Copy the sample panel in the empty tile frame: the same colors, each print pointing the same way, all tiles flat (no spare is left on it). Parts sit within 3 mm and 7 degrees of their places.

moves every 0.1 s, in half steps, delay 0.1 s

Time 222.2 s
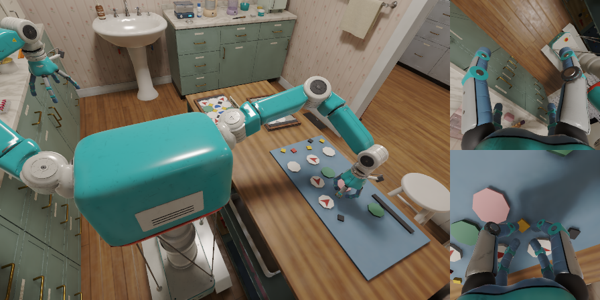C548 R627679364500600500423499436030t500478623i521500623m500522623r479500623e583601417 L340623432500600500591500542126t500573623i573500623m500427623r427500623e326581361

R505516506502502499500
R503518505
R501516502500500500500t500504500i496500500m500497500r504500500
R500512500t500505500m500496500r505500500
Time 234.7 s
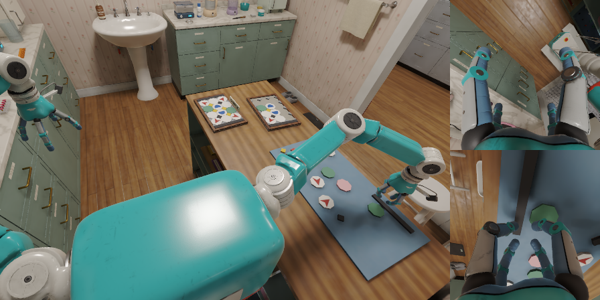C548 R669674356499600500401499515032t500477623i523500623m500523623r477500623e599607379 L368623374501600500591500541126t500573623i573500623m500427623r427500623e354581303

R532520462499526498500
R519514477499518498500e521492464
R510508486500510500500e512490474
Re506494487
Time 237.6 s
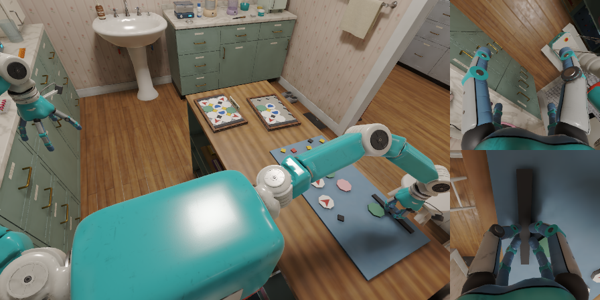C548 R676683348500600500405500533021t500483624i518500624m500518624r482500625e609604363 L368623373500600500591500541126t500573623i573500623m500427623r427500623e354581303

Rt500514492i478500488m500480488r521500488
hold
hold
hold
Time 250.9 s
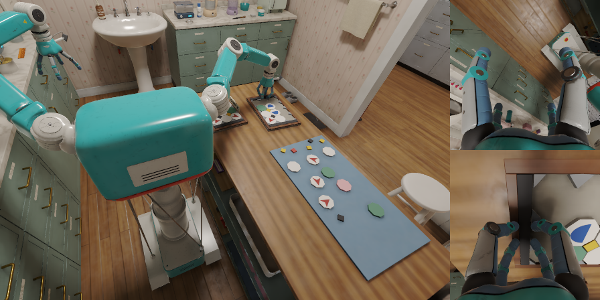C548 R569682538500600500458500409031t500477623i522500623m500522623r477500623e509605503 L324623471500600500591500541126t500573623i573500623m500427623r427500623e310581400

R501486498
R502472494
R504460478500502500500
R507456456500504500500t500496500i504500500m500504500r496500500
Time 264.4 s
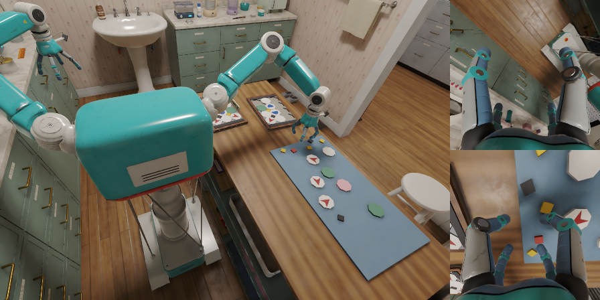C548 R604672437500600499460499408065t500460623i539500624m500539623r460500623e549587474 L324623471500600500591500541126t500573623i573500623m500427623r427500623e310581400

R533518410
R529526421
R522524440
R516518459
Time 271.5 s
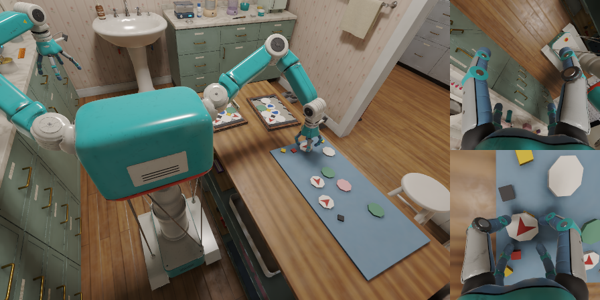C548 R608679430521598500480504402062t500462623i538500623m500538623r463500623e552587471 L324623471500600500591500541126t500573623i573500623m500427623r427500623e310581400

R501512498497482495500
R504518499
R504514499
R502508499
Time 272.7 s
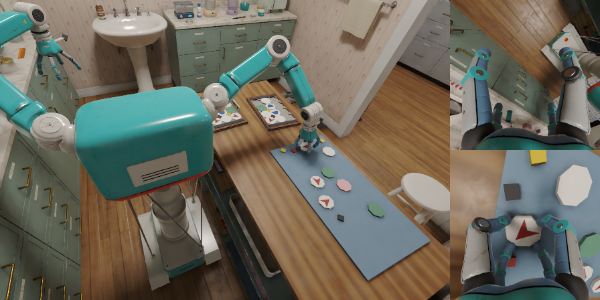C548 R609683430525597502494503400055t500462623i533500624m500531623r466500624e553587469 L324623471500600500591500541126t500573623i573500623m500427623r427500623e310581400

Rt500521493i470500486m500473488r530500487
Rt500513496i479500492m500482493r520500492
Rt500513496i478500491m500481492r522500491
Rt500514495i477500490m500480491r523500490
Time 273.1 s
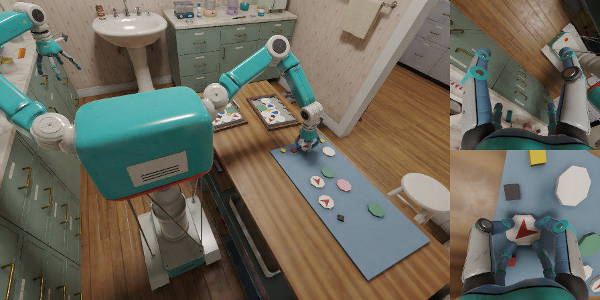C548 R609683430525597502494503400044t500469622i529500622m500527621r470500622e553587470 L324623471500600500591500541126t500573623i573500623m500427623r427500623e310581400

Rt500515494i476500489m500479490r524500489
Rt500516494i474500488m500478490r525500489
Rt500517494m500477489r527500488
Rt500517493i473500487
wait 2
R501496498
R501488498501500504500
R502484499500500515500
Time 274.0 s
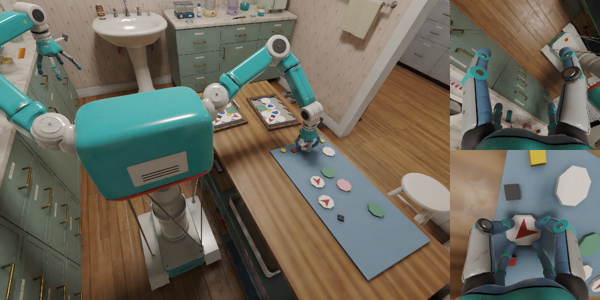C548 R609682430524597502494503400044t500469622i529500622m500527621r470500622e553587470 L324623471500600500591500541126t500573623i573500623m500427623r427500623e310581400

R502484501498500527500
R502486499497502532500
R503486497497502532500
R501490498498500520500
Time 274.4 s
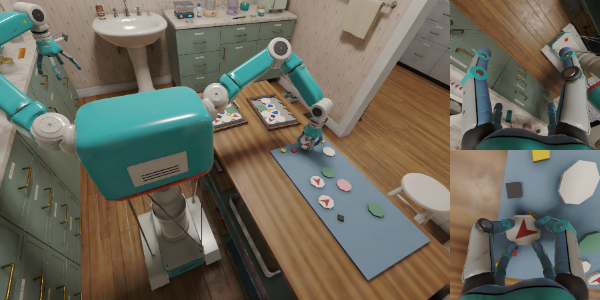C548 R609679430505600501493501400044t500469622i529500622m500527621r470500622e555589468 L324623471500600500591500541126t500573623i573500623m500427623r427500623e310581400

hold
R500498500
hold
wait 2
R501486498
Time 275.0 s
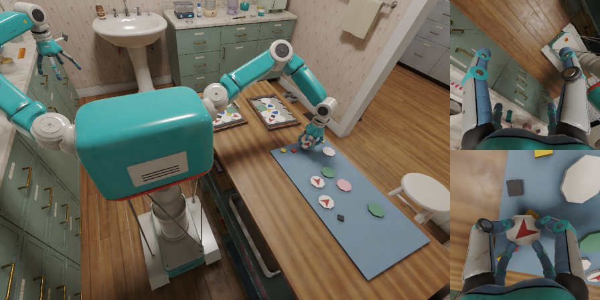C548 R609679430499600500493500400044t500469622i529500622m500527621r470500622e557590467 L324623471500600500591500541126t500573623i573500623m500427623r427500623e310581400

R499472502500502500500
R496462513500512500500
R492460527500522500500
R488472547500530500500
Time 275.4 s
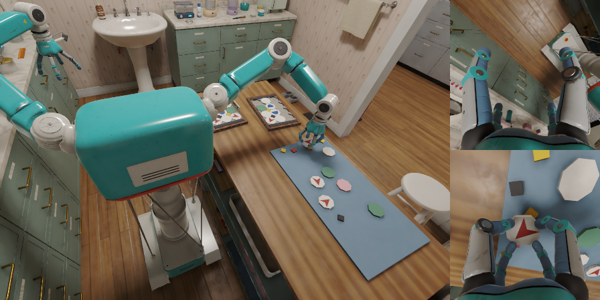C548 R609674432499600500489500401044t500469622i529500622m500527621r470500622e555589469 L324623471500600500591500541126t500573623i573500623m500427623r427500623e310581400

R486488561500534500500
R485496566500536500500
R482498570498536499500
R481498572500536500500
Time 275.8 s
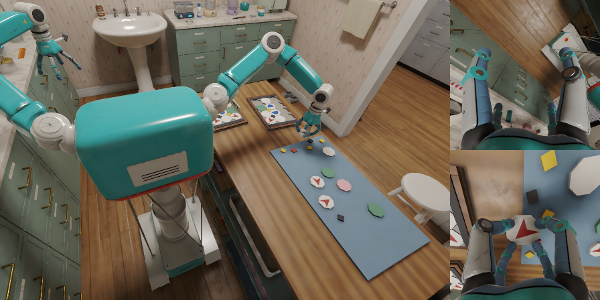C548 R606670444500600500465500406044t500469622i529500622m500527621r470500622e548586475 L324623471500600500591500541126t500573623i573500623m500427623r427500623e310581400

R483498572500538500500
R483498572500538500500
R482498574500536500500
R483498572500536500500
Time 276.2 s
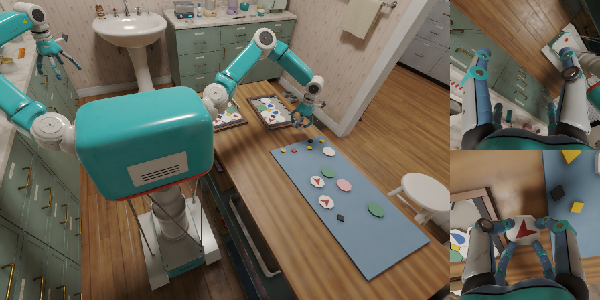C548 R602671460500600500440500420044t500469622i529500622m500527621r470500622e540586483 L324623471500600500591500541126t500573623i573500623m500427623r427500623e310581400

R484498570500536500500
R483498572501538498500
R483498572501538498500
R483498572502536501500
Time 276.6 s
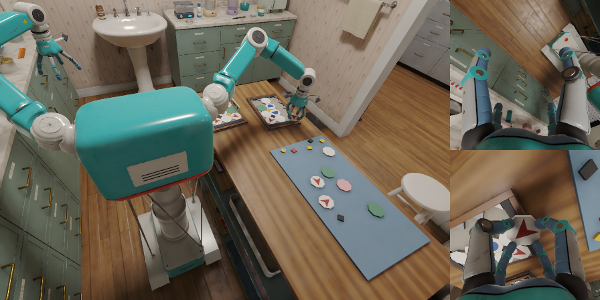C548 R598671477500600500420500440044t500469622i529500622m500527621r470500622e532588489 L324623471500600500591500541126t500573623i573500623m500427623r427500623e310581400

R483498572502536501500
R484498570500538500500
R481498572500538500500
R481498572500536500500
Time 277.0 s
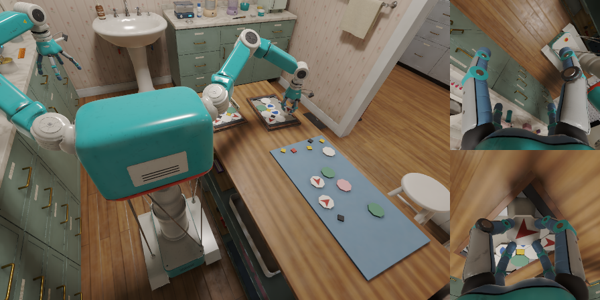C548 R594671493500600500407500464044t500469622i529500622m500527621r470500622e526592494 L324623471500600500591500541126t500573623i573500623m500427623r427500623e310581400

R483496572500536500500
R483498572500536500500
R483500572500538500500
R484504570502538501500
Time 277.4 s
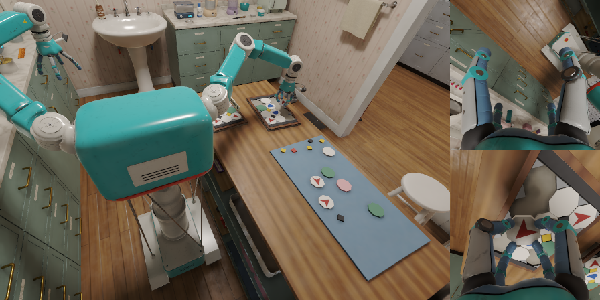C548 R590671509500600500400500491044t500469622i529500622m500527621r470500622e521598498 L324623471500600500591500541126t500573623i573500623m500427623r427500623e310581400

R484510570502536499500
R485520566501536498500
R484530560500536500500
R490530547500534500500
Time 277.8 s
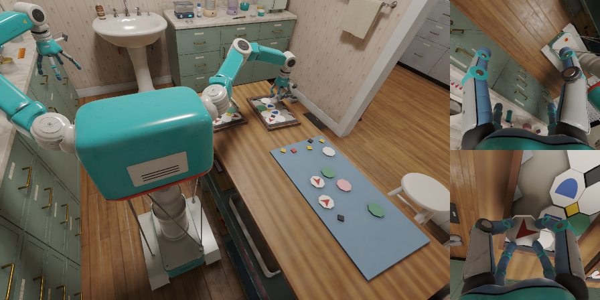C548 R587673525500600500402500519044t500469622i529500622m500527621r470500622e519605501 L324623471500600500591500541126t500573623i573500623m500427623r427500623e310581400

R492522535502530501500
R494512521502522501500
R497506512500512500500
R501502504500506500500
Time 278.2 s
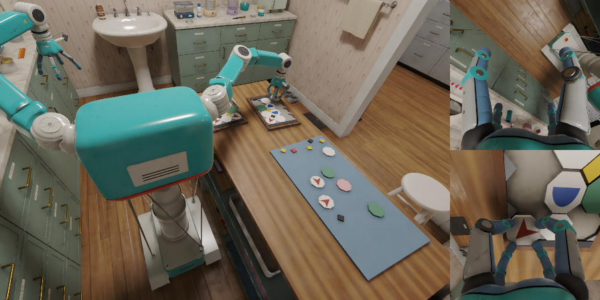C548 R585679534500600500408500540044t500469622i529500622m500527621r470500622e521612501 L324623471500600500591500541126t500573623i573500623m500427623r427500623e310581400

hold
hold
hold
hold
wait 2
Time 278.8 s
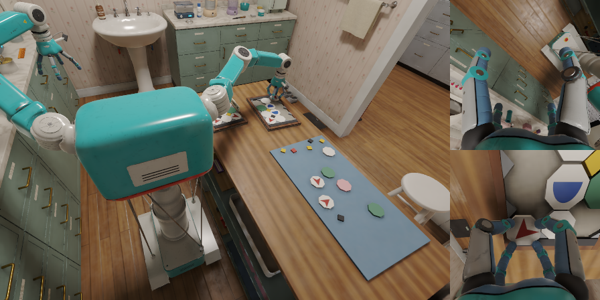C548 R585680534500600500409500542044t500469622i529500622m500527621r470500622e521612501 L324623471500600500591500541126t500573623i573500623m500427623r427500623e310581400

R499498496
R500498494
R500498494
R498498493
R498500493
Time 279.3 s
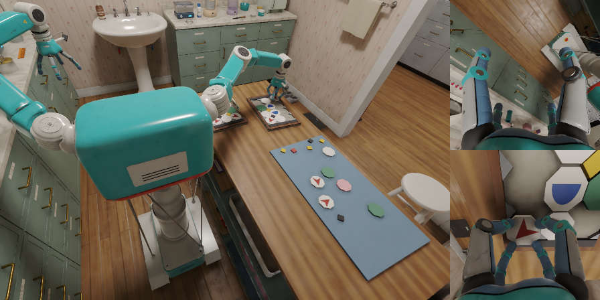C548 R584680534500600500409500542044t500469622i529500622m500527621r470500622e521612501 L324623471500600500591500541126t500573623i573500623m500427623r427500623e310581400

R501502496
R501506498
R501508498
R501506498
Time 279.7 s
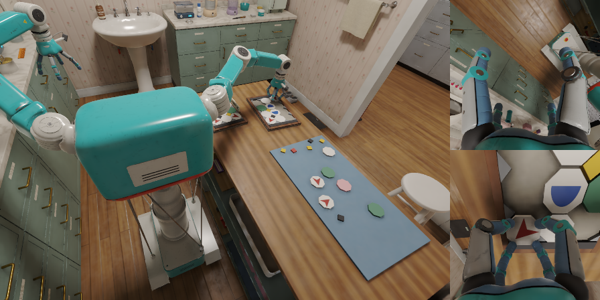C548 R584681533500600500409500542044t500469622i529500622m500527621r470500622e520612502 L324623471500600500591500541126t500573623i573500623m500427623r427500623e310581400

R501506498
hold
hold
hold
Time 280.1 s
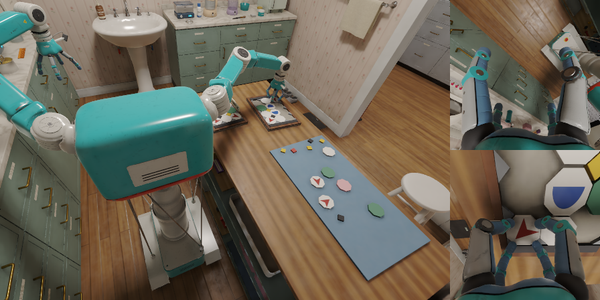C548 R584683533500600500409500542044t500469622i529500622m500527621r470500622e520614502 L324623471500600500591500541126t500573623i573500623m500427623r427500623e310581400

R500498500t500515495i475500489m500479490r525500489
Rt500508498i486500495m500489496r515500495
Rt500500501i499500500m500502501r502500500
Rt500497502i504500501m500507502r497500501
Ri505500501m500508502r496500501
Rt500496501i505500501r495500501
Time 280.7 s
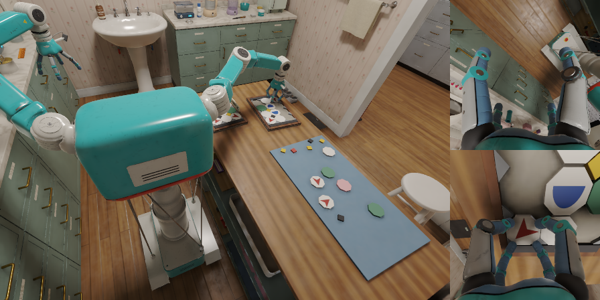C548 R584683533500600500409500542047t500469623i530500623m500529623r469500623e520614502 L324623471500600500591500541126t500573623i573500623m500427623r427500623e310581400

Ri503500500m500503500
R502492499t500496500i501500500r499500500
R502482499r499500500
R506468487500498500500t500499500
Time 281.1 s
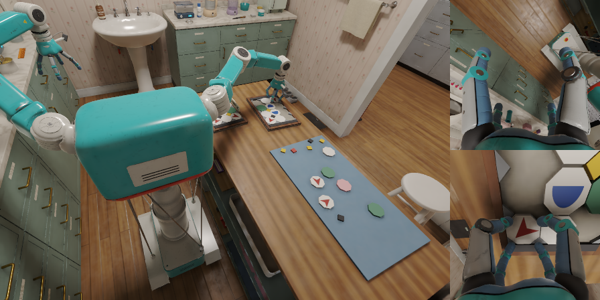C548 R584682533500600500409500542055t500465623i534500623m500534623r466500623e520613502 L324623471500600500591500541126t500573623i573500623m500427623r427500623e310581400

R513458470500496500500t500501500
R525458449500496500500t500496500i506500500m500506500r494500500
R538468428500494500500
R544480413500494500500i505500500
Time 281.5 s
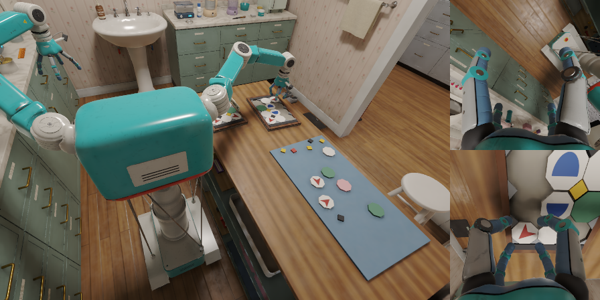C548 R588674525500600500408500540059t500463623i536500623m500536623r464500623e520608501 L324623471500600500591500541126t500573623i573500623m500427623r427500623e310581400

R549490404500494500500
R550496402499494502500r499500500
R550498400500494500500
R550498400500494500500
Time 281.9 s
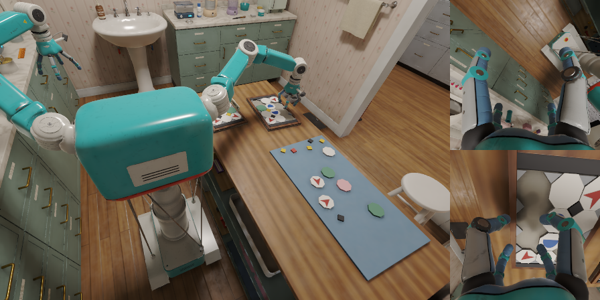C548 R599673504500600500407500536065t500461623i539500623m500539623r460500623e527603497 L324623471500600500591500541126t500573623i573500623m500427623r427500623e310581400

R550496402500494500500
R552496403500494500500
R550498402500494500500
R550498402500494500500
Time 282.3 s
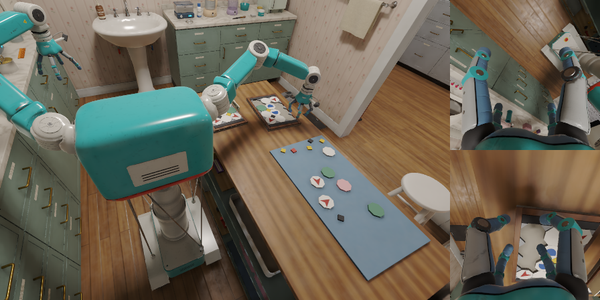C548 R610673482500600500405500531065t500460623i539500623m500539623r460500623e538602491 L324623471500600500591500541126t500573623i573500623m500427623r427500623e310581400

R552496403500494500500
R552496403498494499500
R550498402498494499500
R549498404500492500500
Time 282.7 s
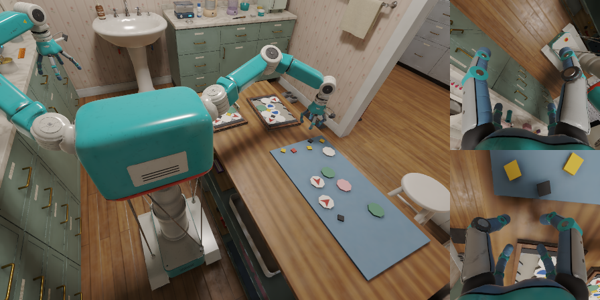C548 R620672461500600500404500526065t500460623i539500623m500539623r460500623e550601480 L324623471500600500591500541126t500573623i573500623m500427623r427500623e310581400

R549498404500492500500
R549506406500494500500
R545520411500494500500
R539526424501494498500
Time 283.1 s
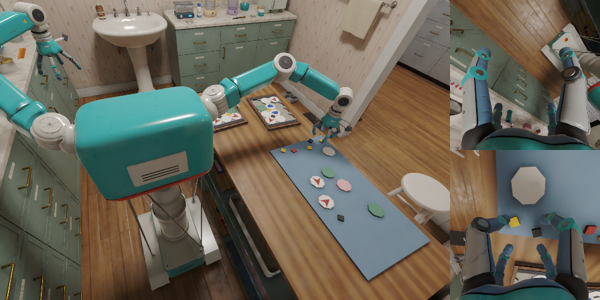C548 R631674440500600500402500521065t500460623i539500623m500539623r460500623e563602464 L324623471500600500591500541126t500573623i573500623m500427623r427500623e310581400

R532522443501496498500
R520518462500496500500
R511512478
R505506489
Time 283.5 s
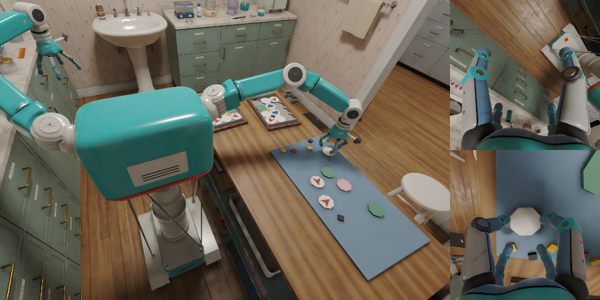C548 R636679428500600500402500518065t500460623i539500623m500539623r460500623e570603448 L324623471500600500591500541126t500573623i573500623m500427623r427500623e310581400

hold
R501498498
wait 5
R500500500
hold
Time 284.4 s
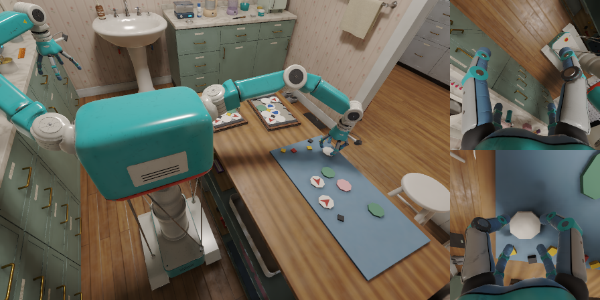C548 R637679427500600500402500518065t500460623i539500623m500539623r460500623e570604446 L324623471500600500591500541126t500573623i573500623m500427623r427500623e310581400

R500498500
hold
hold
R501504498500498500500
R501510496
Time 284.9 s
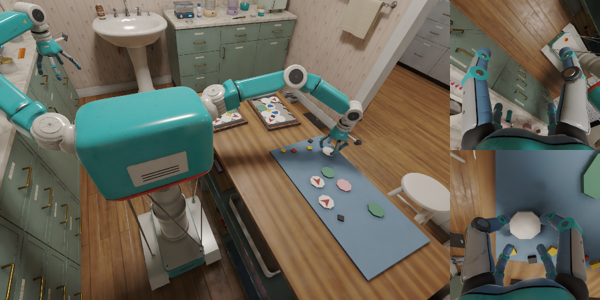C548 R637680427500600500402500518065t500460623i539500623m500539623r460500623e570604446 L324623471500600500591500541126t500573623i573500623m500427623r427500623e310581400

R501514496
R501516498
R501512498
R500506500
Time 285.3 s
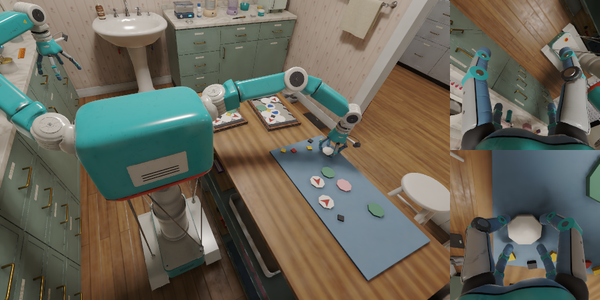C548 R637683427500600500401500517065t500460623i539500623m500539623r460500623e571605444 L324623471500600500591500541126t500573623i573500623m500427623r427500623e310581400

R500502500
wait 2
Rt500504500i496500500m500496500r504500500
Rt500512500i488500500m500488500r512500500
Rt500512500
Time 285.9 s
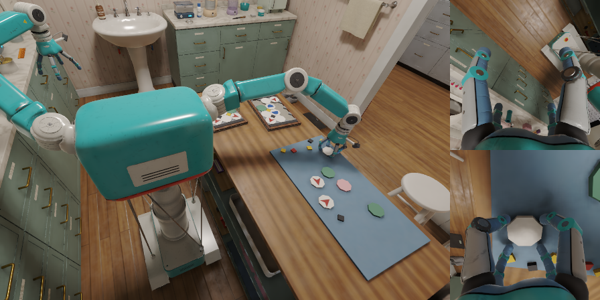C548 R637684427500600500401500517065t500461623i539500623m500539623r461500623e571605444 L324623471500600500591500541126t500573623i573500623m500427623r427500623e310581400

Rt500511500i488500500m500488500r512500500
Rt500504498i493500498m500493498r506500498
hold
Rt500507497i488500496m500489496r511500496
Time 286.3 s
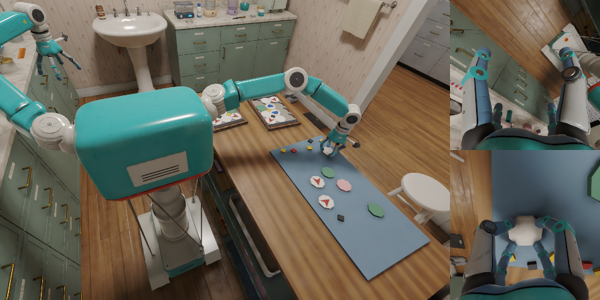C548 R637683427500600500401500517044t500472623i530500624m500530623r471500623e571605444 L324623471501600500591500541126t500573623i573500623m500427623r427500623e310581400

Rt500508498i487500496m500487496r512500496
Rt500509498i485500496m500486496r514500496
Rt500510497i484500495m500485495r515500495
Rt500511497i482500494m500483495r516500495
Rt500511496i481500493m500482494r518500494
Rt500512495i480500492m500481493r519500493
Rt500513495i478500492m500479492r520500492
Rt500514494i477500491m500478491r522500491
R501500498t500515494i476500490m500477490r523500491
R501492498t500516494i475500490m500475490r524500490
R498478501t500517493i473500489m500474489r525500489
